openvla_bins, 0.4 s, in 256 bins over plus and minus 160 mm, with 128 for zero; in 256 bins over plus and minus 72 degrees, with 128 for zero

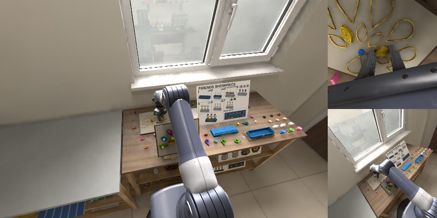R -22 70 990, 0 70 71, 56 -59 58, 30. Base. Camera 785, 0 -71 -71

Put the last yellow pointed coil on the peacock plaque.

127 130 129 128 128 128 55 128 128 128
